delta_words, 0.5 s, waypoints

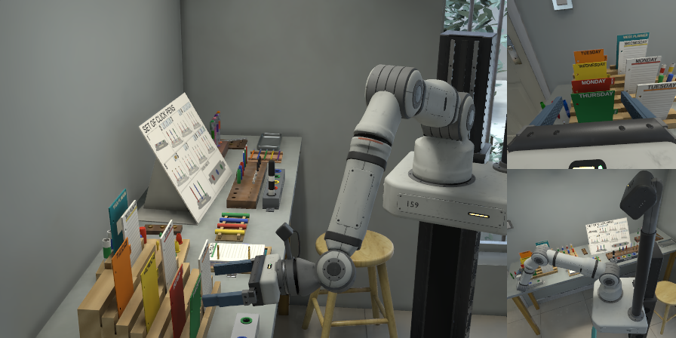R -73 602 1121, -98 17 12, 12 0 99, 110. Base. Camera 1531, 0 32 95, 100 0 0

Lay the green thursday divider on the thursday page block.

R left 32 down 15 away 7 B500500500
